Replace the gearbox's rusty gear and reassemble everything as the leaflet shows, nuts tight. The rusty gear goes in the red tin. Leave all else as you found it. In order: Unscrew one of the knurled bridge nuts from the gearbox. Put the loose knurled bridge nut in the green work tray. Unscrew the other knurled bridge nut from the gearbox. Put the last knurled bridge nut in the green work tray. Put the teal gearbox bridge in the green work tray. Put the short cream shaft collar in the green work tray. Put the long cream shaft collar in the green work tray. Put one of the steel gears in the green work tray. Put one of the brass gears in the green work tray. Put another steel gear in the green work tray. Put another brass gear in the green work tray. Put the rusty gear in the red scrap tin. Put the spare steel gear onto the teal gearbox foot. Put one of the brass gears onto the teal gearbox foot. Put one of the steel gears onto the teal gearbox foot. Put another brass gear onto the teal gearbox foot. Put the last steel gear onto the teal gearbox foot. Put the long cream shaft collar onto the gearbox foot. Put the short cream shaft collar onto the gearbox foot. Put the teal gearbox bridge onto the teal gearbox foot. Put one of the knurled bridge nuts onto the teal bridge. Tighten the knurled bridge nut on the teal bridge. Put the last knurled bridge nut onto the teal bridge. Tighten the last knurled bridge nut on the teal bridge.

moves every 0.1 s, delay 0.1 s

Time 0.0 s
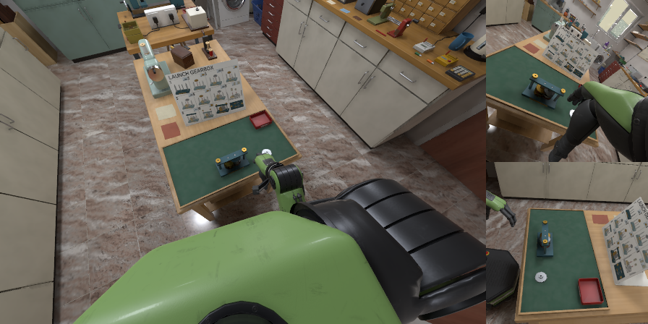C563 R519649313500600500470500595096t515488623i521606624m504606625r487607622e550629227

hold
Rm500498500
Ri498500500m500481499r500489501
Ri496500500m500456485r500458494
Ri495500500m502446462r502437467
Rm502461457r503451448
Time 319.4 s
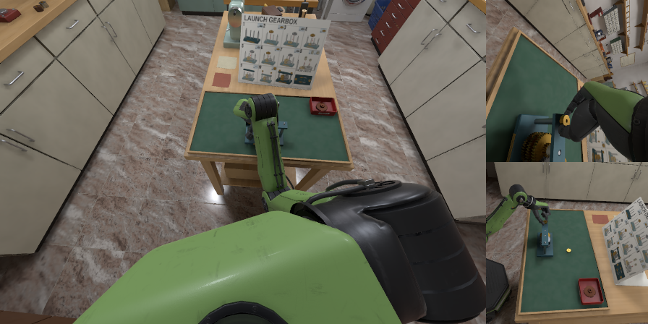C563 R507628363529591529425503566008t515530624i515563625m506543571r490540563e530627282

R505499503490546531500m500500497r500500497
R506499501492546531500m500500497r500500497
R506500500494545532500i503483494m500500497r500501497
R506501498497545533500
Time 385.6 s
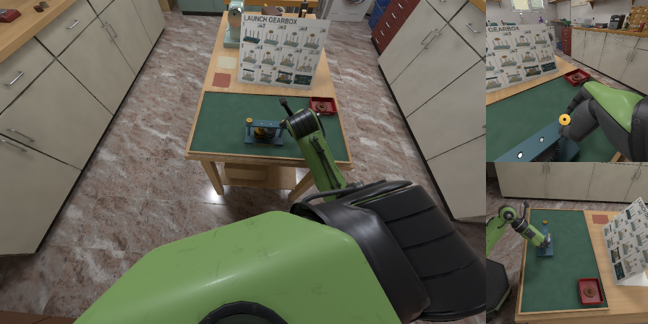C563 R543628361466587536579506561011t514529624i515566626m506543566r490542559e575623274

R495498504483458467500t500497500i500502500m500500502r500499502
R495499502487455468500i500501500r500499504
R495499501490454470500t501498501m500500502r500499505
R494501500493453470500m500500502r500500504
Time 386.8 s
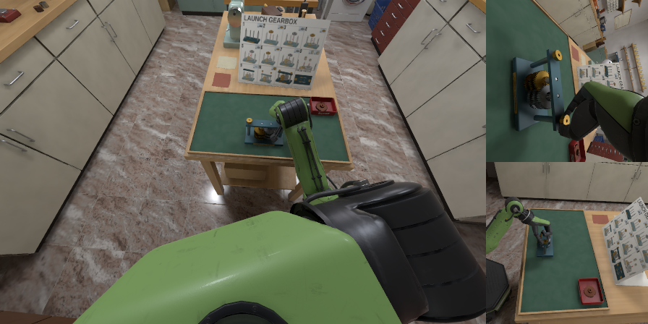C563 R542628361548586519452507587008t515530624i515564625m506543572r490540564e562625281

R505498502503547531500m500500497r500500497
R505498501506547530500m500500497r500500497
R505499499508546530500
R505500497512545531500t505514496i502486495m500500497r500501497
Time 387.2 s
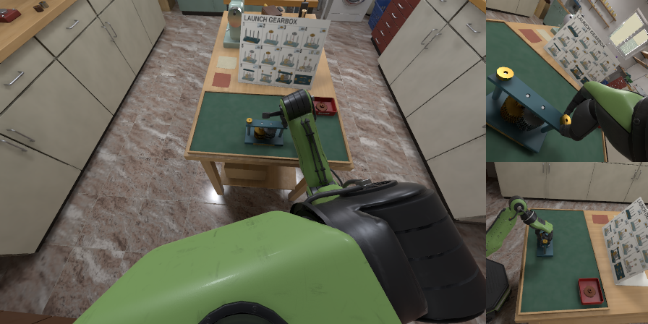C563 R542628361511599502516497599008t513531624i516564625m507543568r490540560e565623285

R505501496515544532500t505511497i501488496m500500497
R505502495518541533500t505508498i501491497m500500497r500501498
R504502495518536533500t503506499i501493498
R503501497512522522500t500502500i501497500m500500501r500500501
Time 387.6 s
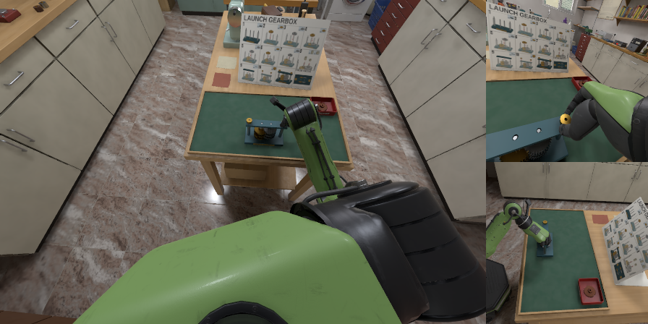C563 R543628361472592527572502569008t515531624i515565625m507543565r490541557e573623277

R500500499504506506500t498500499i500501500m500500502
R498499503492487486500t499499499i500502500
R496498505484472472500t500498500i500503500
R495497505482462467500t500496500i500504500
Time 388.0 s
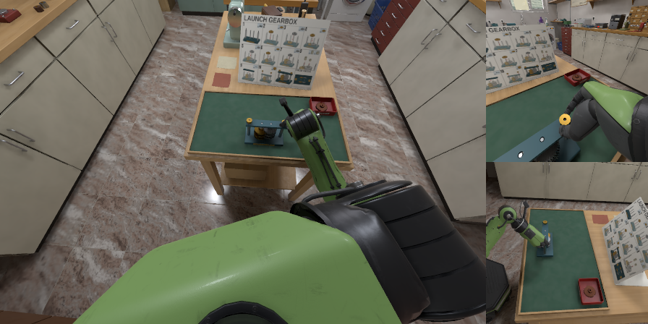C563 R543628361466587536579506561010t514529624i516566626m507543566r490542558e575623275

R495498504484458467500t500495500m500500504r500499503
R495499502487455468500t501496500m500500506r500499505
R495500501489454469500i499500500m500500506r500499506
R495501500492454470500
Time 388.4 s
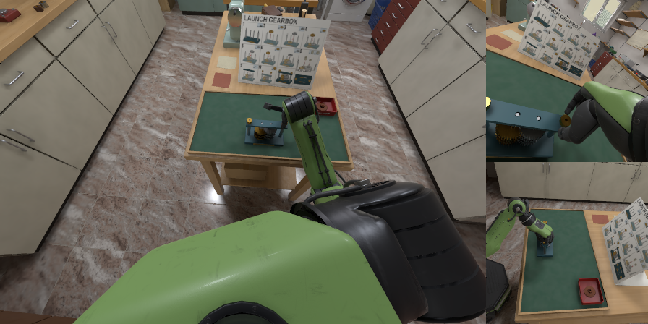C563 R543628361501600504531496595017t514524624i516570626m507543570r490541561e567623284

R494501499496453470500t500504500i499496500m500500503r500500503
R495502497499453469500i500494500
R496502496501457470500t500504500i500494500
R497502497501473481500t500504501
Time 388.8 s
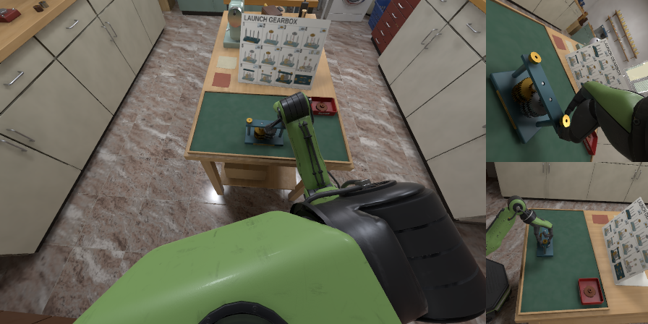C563 R542628361541590513464503593013t515527624i515567626m507543574r490540566e563625282

R498501499500493495500t501503500i501495499m500501499
R501499501499517512500t501508498i502489497m500500497r500500498
R503498503498535524500t501511496i502486495m500500497r500500497
R504498503500545530500t501509497i501489496m500500497r500500497
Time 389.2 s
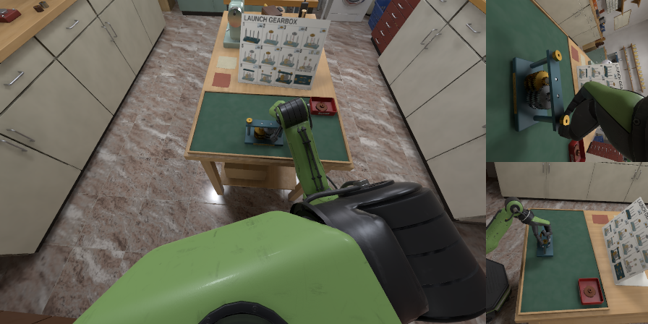C563 R542628361547586519452507587010t515529624i515564626m507544573r490540565e562625281

R505498502503547531500t502512496i502486495m500500497r500500497
R506498500506547530500t504514496i502486496m500500497r500500497
R506499498509546530500t504515496i502484495m500500497r500500497
R505499497512545531500m500500497r500500497
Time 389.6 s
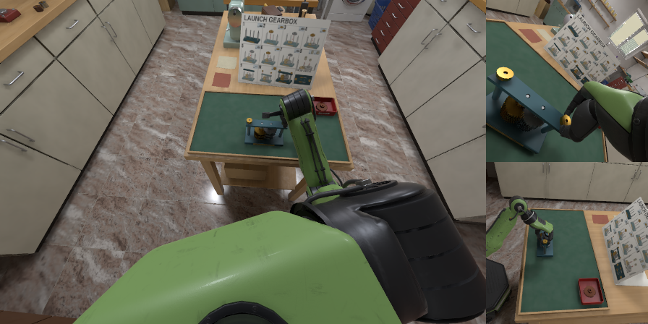C563 R543628361511599501516497599008t513530623i515563625m507544569r490540561e565623285

R505500496514544532500i503483495m500500497r500501497
R504501495517541534500
R504502494519536533500t503510497i502487496m500500498
R503501496513522522500t501503499i500495499m500500501r500499501
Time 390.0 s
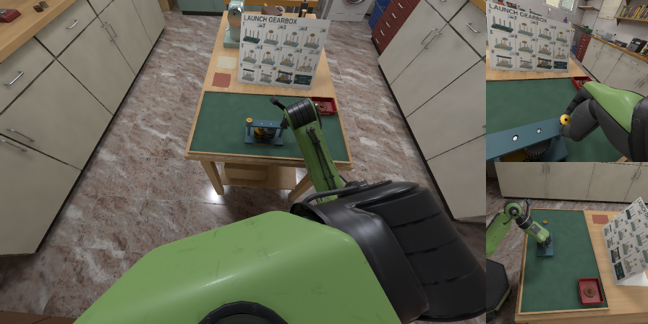C563 R543628361472592526572502569008t514531623i516564626m507544566r490541557e573623277

R501500498t500499500i499501500
Rt500498500i500502500
Rt500498500i500503500
Rt500497500i500504500
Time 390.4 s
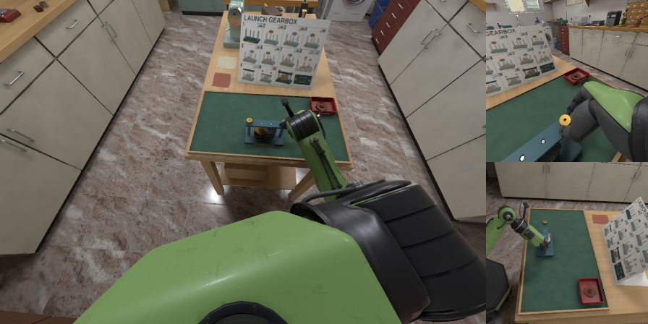C563 R543628361462582542583510555011t514529624i515565626m507544566r490540558e577622272

hold
Rt501498500m500500502r500500502
R499500501499498498500t501498501m499500505r500500505
R498499502491486485500m499500506r500500505
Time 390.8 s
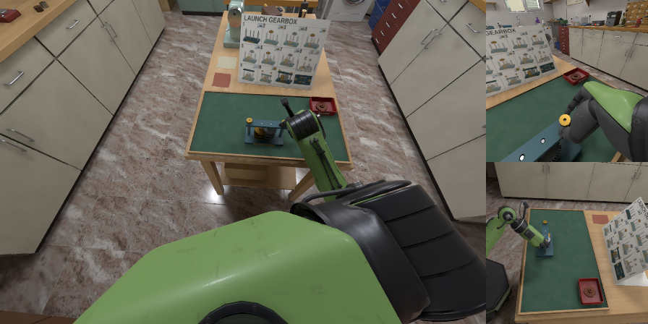C563 R543628361462582542583510555015t514526624i515569626m507544567r490540559e577623272

R497498504484472472500r500500504
R495498506482462467500t501499500r500500503
R495499505484458467500m500500502
R495499502487455468500
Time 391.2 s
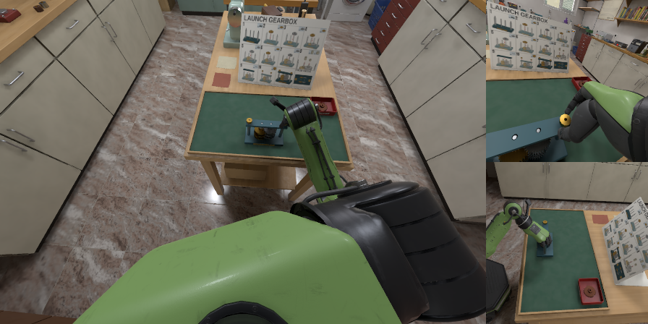C563 R543628361481597516561498579017t515524625i515570626m506543573r490540565e571623280

R495499500490454469500
R494500499493453470500
R494501499495453469500t500504500i500494500
R495502497498453469500t500505500
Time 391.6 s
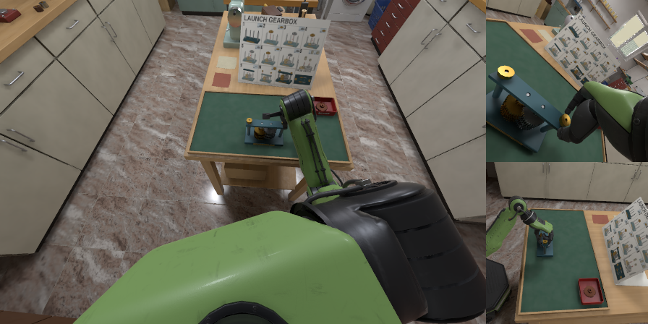C563 R543628361522597503497498600018t515524624i515570626m506543574r490540566e564623284

R496503496500457471500t500505500i500495500
R497502497501473481500t500502500i500496499
R499501499501493495500t500506498i501491497m500500499r500500499
R502499502499517512500t501512496i502485495m500500497r500500497
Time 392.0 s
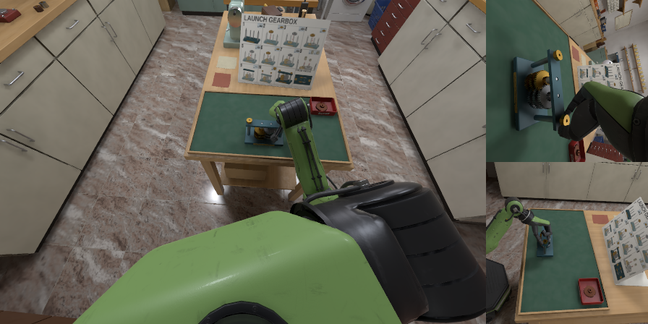C563 R542628361551583524445510583011t515528625i515566626m506543574r490540566e562626280

R503498503498535524500t501513496i503484495
R504497503500544530500t502513496i503484495m500500497r500500497
R505498501503547531500t501508498i501490497m500500497r500500497
R505498500506547531500t503509498i501489497m500500497
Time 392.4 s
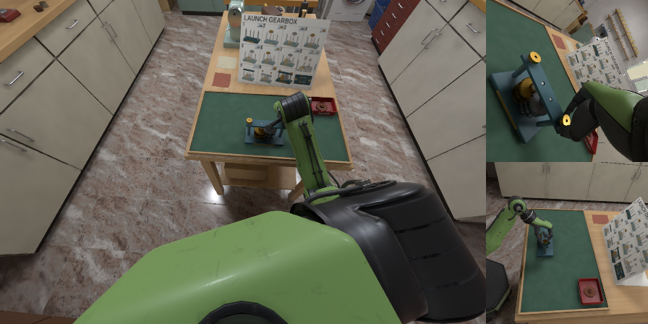C563 R542628361532595506481501598008t514530624i516563625m506543571r490540563e563624284

R505499499509546530500t503511497i501487496m500500497r500500497
R505499497512545531500t503513496i502485495m500500497
R505500496514544532500t504514496i503483494m500500497r500501497
R505501495518541534500m500500497
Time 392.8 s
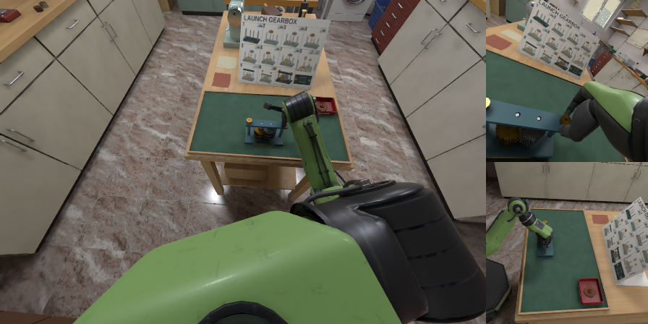C563 R543628361490599509548497588008t514531623i515564625m506544567r490540559e568623282

R504502494519536533500t503510497i502487496
R503501496513522522500t501504499i500496499m500500501r500499501
R500500498503506506500t499500500i499501500
R497499502492487486500t499499500i499503500m500500502
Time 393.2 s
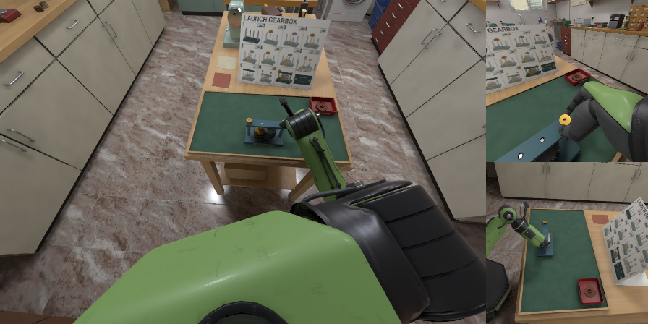C563 R543628361462583542583510556009t515530624i516563625m506544565r490541557e577623272

R496498504484471472500t500498500i500504500
R495498505482462467500t500497500i500503500
R495498504483458467500i500503500m500500501r500500501
R495499502487456468500t501498500m500499503r500500504
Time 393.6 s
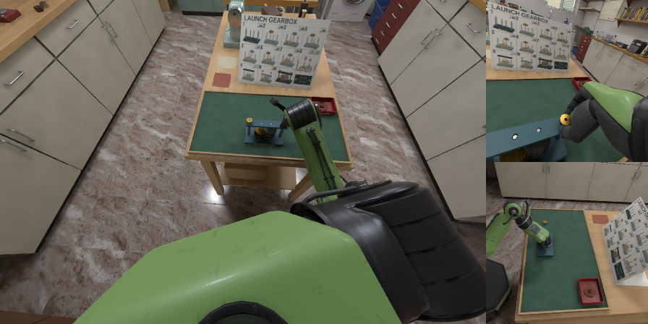C563 R543628361481597516560498580013t514527624i515568625m506544567r490540558e571623280

R495500501490454469500t501498500m500500505r500500505
R495501500493453469500t501498501m500500505r500500505
R494501499495453469500t500503501i500496500m500501505r500500504
R495502497498454469500i500495500
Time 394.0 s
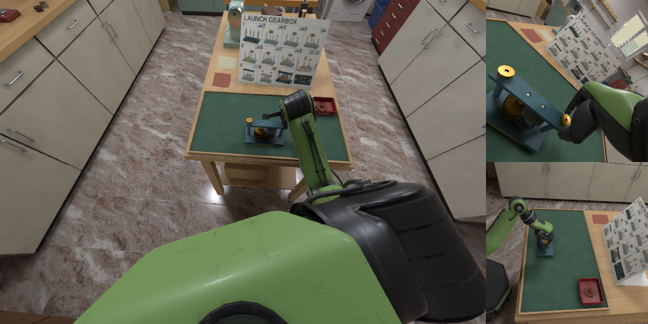C563 R543628361523597503497498600017t515525624i515570625m507543571r490540563e564623284

R495502496501457471500t500505500i500495500
R497502497501473481500i500498499
R499500499500493495500t501508498i501493498m500500498r500500499
R501499502499517512500t501514496i502486496m500500497r500500497
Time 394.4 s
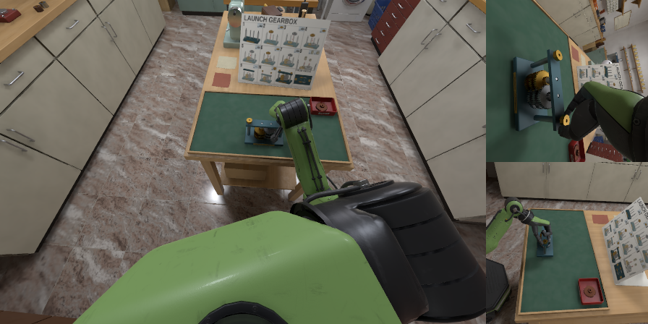C563 R542628361551583524445510583011t515529625i515566625m507544574r490540566e562626279

R503498503499535524500t501514495i502486496m500500497
R504498503500544530500t501511497i501489497m500500497r500500497
R505498502503547531500t501506499i501494499m500500497r500500497
R506498501506547530500t502506499m500500497
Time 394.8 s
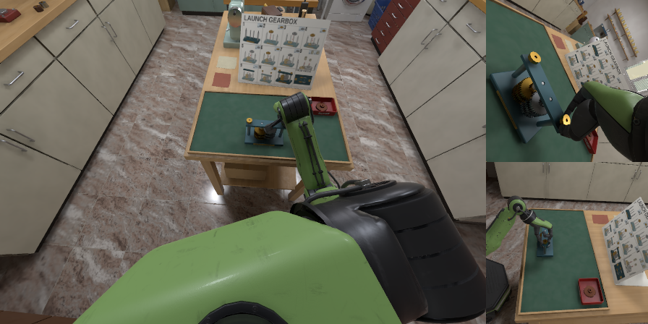C563 R542628361532595506481500598008t514531624i515564625m507544571r490540562e563624284

R506499499509546530500t502507498i501492498m500500497r500500497
R505500498512545531500t503509497i501490497m500500497
R505501497514544532500t503511497i502489497m500500497r500501497
R505502495517541534500t503512497i502487496m500500497
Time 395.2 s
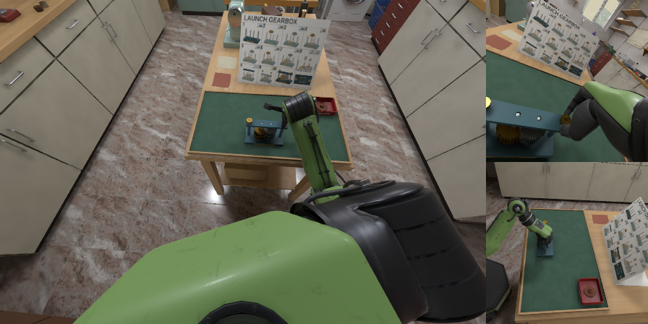C563 R543628361490599509548497588009t514531624i515565625m507544567r490540559e569623282

R505502495519536533500t502510498i501490497
R503501496513522522500t501503499i500497499m500500501r500500501
R501500499503506506500t500500499i500501500r500499502
R498499502492487486500t500498499i500503500m500500502r500499501
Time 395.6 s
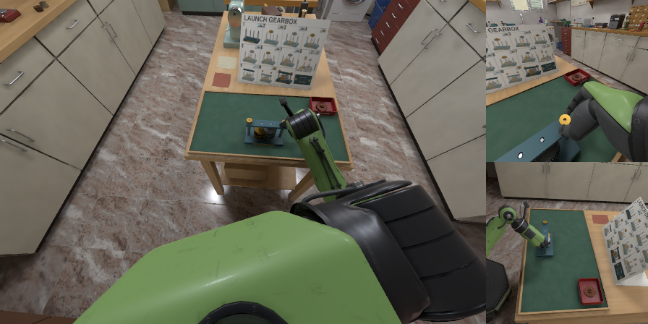C563 R543628361462583542582510556009t515530624i516565625m507544565r490541557e577623272

R496498505484472472500t500497500i500504500
R495497505482462467500
R495498504483458467500t500497500m500500502r500500502
R495499502487456469500t500497500m500500505r500500505
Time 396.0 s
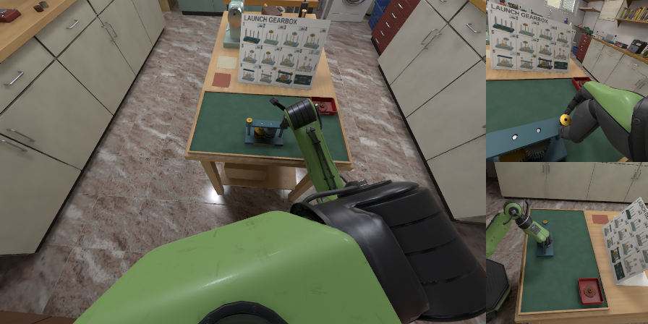C563 R543628361482597516560498580014t514527624i516569625m507544566r490540558e571623280

R495500501490454470500m499500506r500500505
R494501500493453469500r500500505
R494501499495453469500t501503501i500497501m500500503
R495502497498453469500m500500502
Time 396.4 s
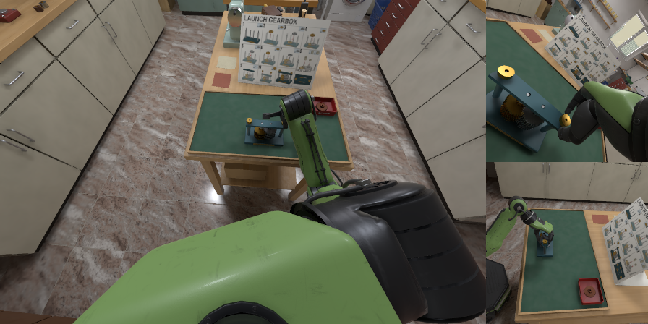C563 R543628361523597503497498600017t514524624i516569625m506544572r490540564e564623284

R496502496501457471500t500504500i499495500
R497502497501473481500t500502500
R499500499500493495500t501507499i501491498m500500499r500501499
R501499502499517512500t501513497i502486496m500500497r500500497
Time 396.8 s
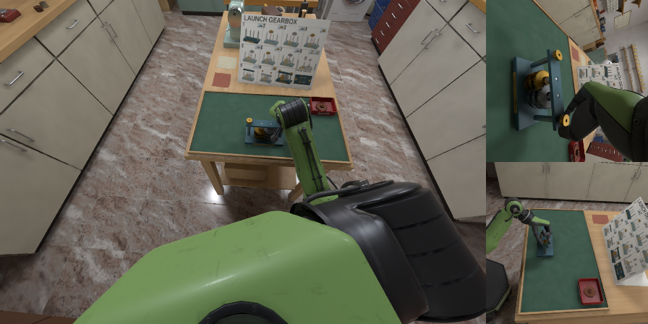C563 R542628361551583524445510583012t515528624i515566626m506544574r490540565e562626280

R503498503499535524500t502517495i503482494
R504498503500544530500m500500497r500500497
R505498502503547531500t503511497i502488497m500500497r500500497
R506498500506547531500t503507498i501492498m500500497r500500497
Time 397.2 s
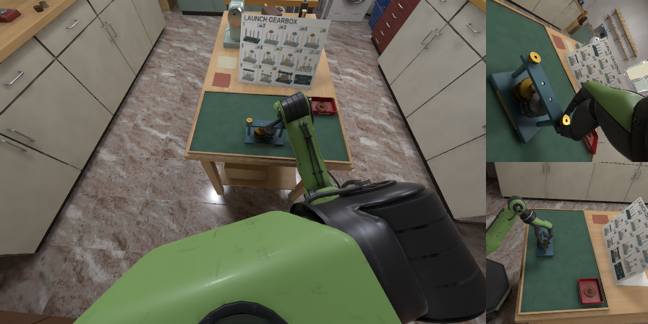C563 R542628361532595506481500598008t513531624i516563625m506544571r490540562e563624284

R506499499509546530500m500500497r500500497
R505500498511545531500t504509498i501489497m500500497r500501497
R505501496514544532500t503510497i501488496m500500497
R505502495518541534500t503512497i501486496m500500497r500501498
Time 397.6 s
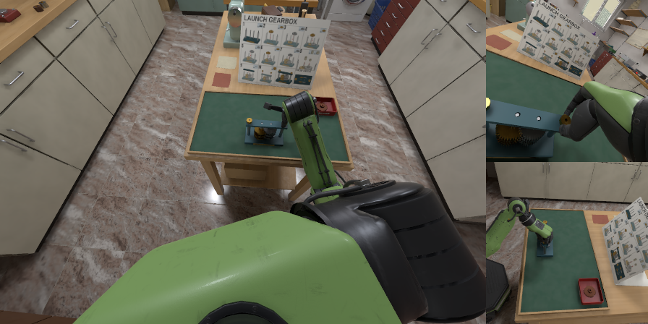C563 R543628361490599509548497588008t514531624i516564626m506544567r490541558e568623283

R504502494519536533500t502509498i501489497
R503501496512522522500t501503499i501497499m500500501r500500501
Rt500499500i500501500
Rt500498500i500503500m500500502
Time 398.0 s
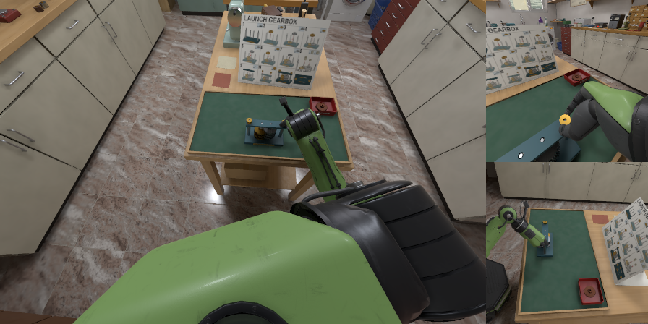C563 R543628361462583541583510556009t514530624i515564625m506544565r490541557e577623272

R499500500500500500500t500498500i500504500
Rt500496500i500505500
Rt500497500
R499500500499498497500m500500502r500499502
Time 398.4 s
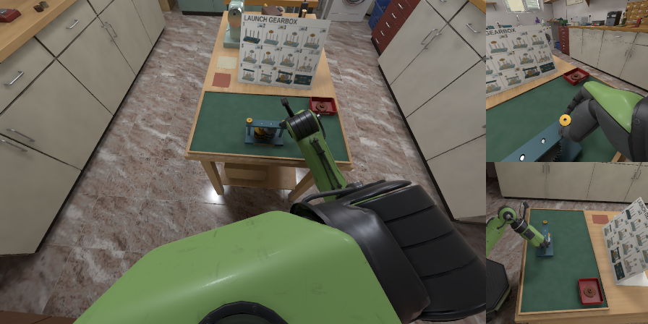C563 R543628361462582542583510555014t514527624i516568625m506544566r490541558e577623272

R498499502492486485500t501499500m500500505r500499505
R497498505484472472500t501499500m500500506r500499506
R495497506482462467500r500500505
R494498504483458467500t500499500
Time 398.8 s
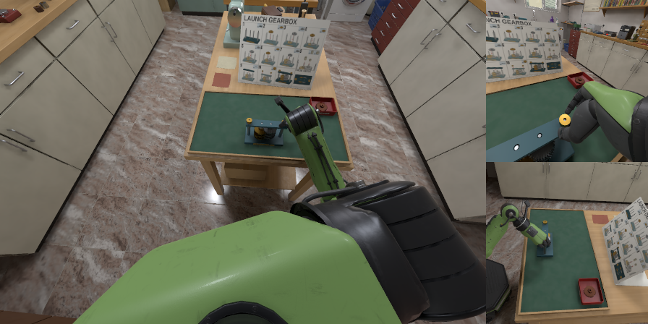C563 R543628361473593526572501570017t515525624i515570625m507544571r490540563e573623278

R495499502487455468500m500500502
R495500501490454469500r500500501
R495501500493454470500
R494501499495453469500t500503500i499496500
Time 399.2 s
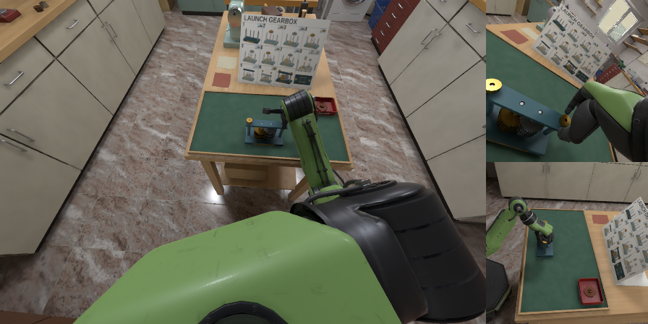C563 R543628361512599502515497599018t515524624i515570625m507544574r490540565e565623285

R495502497498453469500t500504500i499495500
R495502496501457471500i500495500
R497502497501473481500t500503500i500496500
R499500499500493495500t500501500
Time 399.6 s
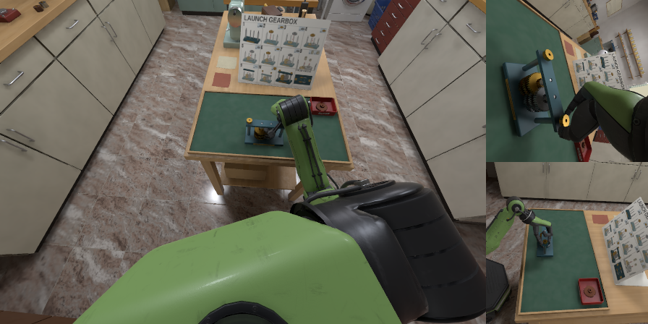C563 R542628361548585520451507587012t515528624i515566625m507544574r490540566e562625280

R502499502499517512500t501507498i502491497m500500498r500500498
R503499503499535524500t501513496i502485495m500500497r500500497
R504498503501544530500t502515496i503484495m500500497r500500497
R505498501503547531500t502515496i502485495m500500497r500500497
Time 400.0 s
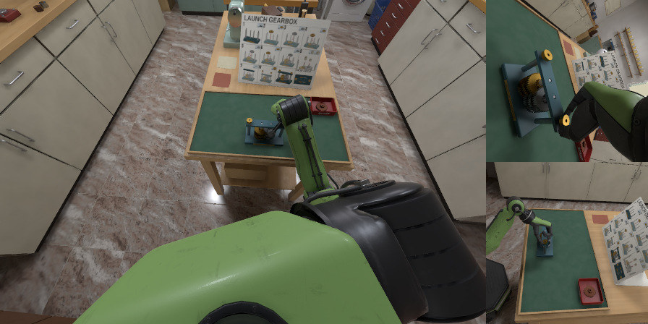C563 R542628361541591512465503594009t514529624i516563625m507544572r490540564e563625282

R506498500506547530500t503515496m500500497r500500497
R505499499508546530500i502484495m500500497r500500497
R505500497511545531500t504514496m500500497r500500497
R505501496515544532500
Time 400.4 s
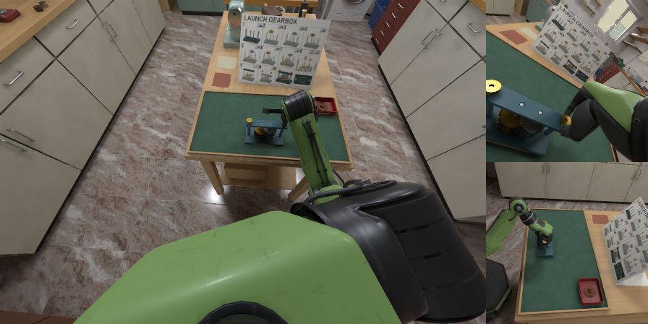C563 R543628361501600504532496595008t514531624i515563625m507544569r490540560e567623284

R505502495518541534500m500500497r500501498
R504502494519536533500t502510497i502487496
R503501496512522522500t500504499i500496499m500500501r500500501
R500500499503506506500t499500500i500501500
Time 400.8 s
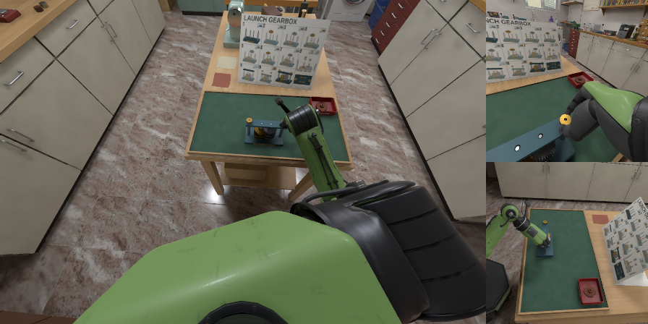C563 R543628361465586536580506560008t515531624i516564625m507544565r490541558e575623274

R497499502492487486500t500499500i500502500
R496498504484471472500t501497500i500503500
R495498505482462467500i500503500
R495498505484458467500
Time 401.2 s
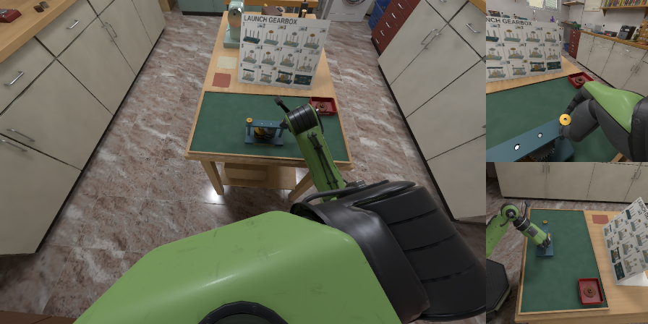C563 R543628361473593526571501570012t514529624i516567625m507544567r490541559e573623278

R495499503487456468500t500498500i500502500m500500503r500499503
R495499501490454469500t500498500m500500505r500499505
R495501499493454470500m499500505r500500505
R494501498495453470500t501503501i500496500m499500504r500501504
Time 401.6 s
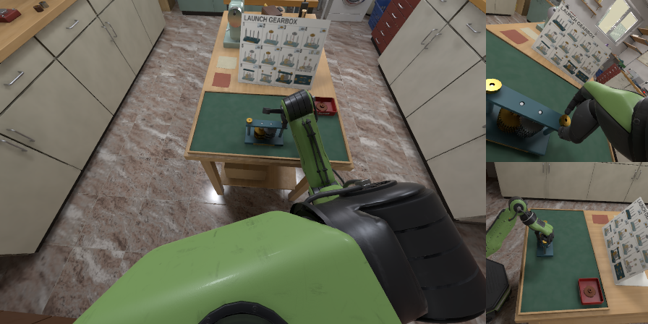C563 R543628361512599502514496599016t514526624i516569625m507544570r490540562e565623285

R495502497498453469500
R496502497501457470500t500504500i499495500
R497502497501473481500t500503499i500497499
R498501499500493495500t501508498i501492498m500500499r500500499
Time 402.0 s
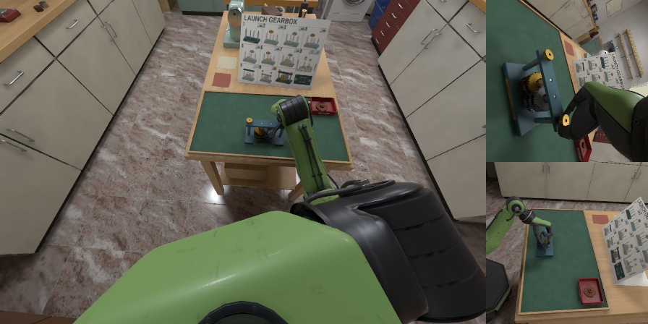C563 R543628361548585520451507587012t515528625i515566626m506544574r490541566e563625280

R501499502499517512500t501514496i502486496m500500497r500500497
R503498503499535524500t501517495i502483495
R504498503500544530500t502516495i502484495m500500497r500500497
R505498502503547531500t503516495m500500497r500500497
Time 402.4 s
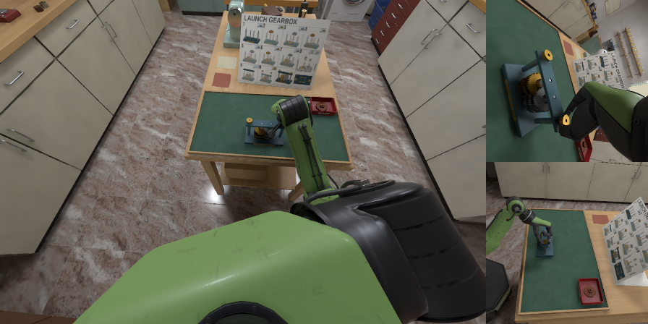C563 R542628361541591512465503594008t514530624i515564625m506544571r490541563e563625282

R506498500506547531500t505516495m500500497
R506499499509547530500m500500497r500500497
R506500498511545531500
R505501496514544532500m500500497r500501497
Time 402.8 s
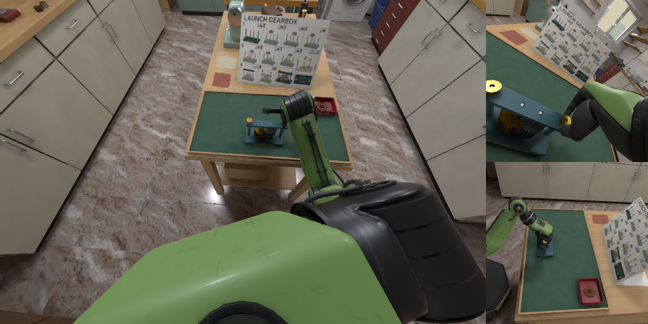C563 R543628361500600504532496595008t513531624i515564625m506544568r490541560e567623284

R505502495518541534500
R505502494519536533500t504511497i502488496
R503501496512522522500t502504499i501496499m500500501r500499501
Rt501499500i500501500m500500502
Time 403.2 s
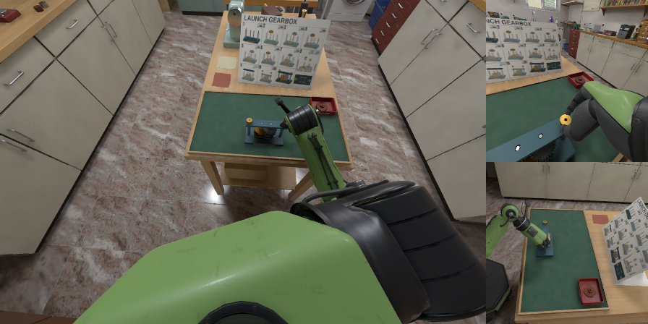C563 R543628361465586536579506560008t513531623i516564625m506544565r490542557e576623274

R500500500t501498500i499502500
R500500500500500500500t501497500i499503500
Rt501497500
Ri499503500
